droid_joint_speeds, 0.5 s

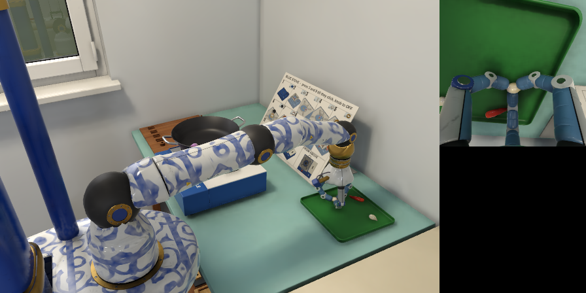R joints -5 81 13 29 -13 69 -56, 716 90 2, 3 0 -100, 38 92 1, 14, tips 0 -15 131, 13 7 131, -13 7 131. Torso joints 525. Base. Camera 55 -609 738, 32 81 -50, 92 -39 -5

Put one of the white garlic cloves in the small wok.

[-0.01, -0.36, 0.00, 0.42, 0.01, -0.05, 0.09, 1.00, 0.000, 0.000, 0.000, 0.000, 0.000, 0.000, 0.000, 0.000, 0.000, 0.001, 0.000, 0.000, 0.000]
